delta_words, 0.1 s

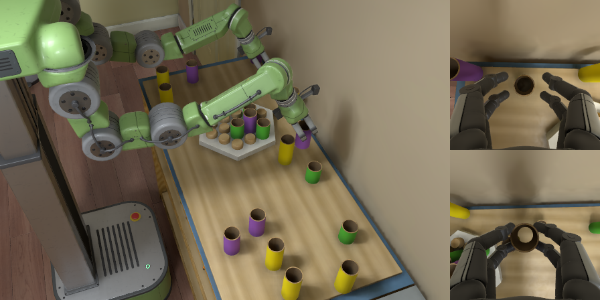R 233 969 979, 43 89 15, 33 -1 -94, 29, tips 18 -23 146, 18 21 146, -18 23 146, -18 -23 146. L 142 1062 1408, 44 88 15, 33 0 -94, 56, tips 19 36 147, 18 -36 147, -18 -36 146, -18 36 146. Base. Camera 1165, 0 74 68, 100 0 0

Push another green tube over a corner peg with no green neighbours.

R left 22 up 8 away 48 ccw 2 tipleft 1 close 15t500510497i500486496m500485495r500514495 L right 0 tipaway 0 open 1t500500500i500499500m500500500r500500500 B500500500
